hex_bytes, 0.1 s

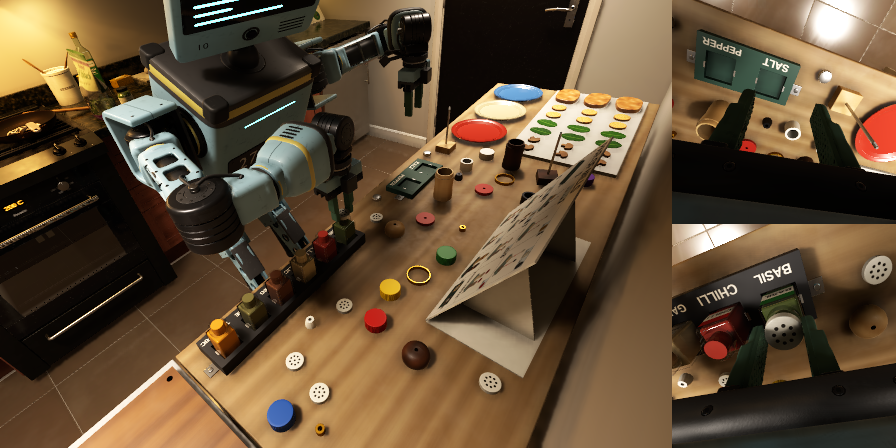R -40 527 683, 1 100 1, 72 -1 70, 34. L 183 435 1032, 1 100 0, 55 -1 83, 55. Base. Camera 1479, -7 64 77, 99 10 0

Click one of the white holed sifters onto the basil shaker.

8007FD811800800800C4880080080080080080080F800800800
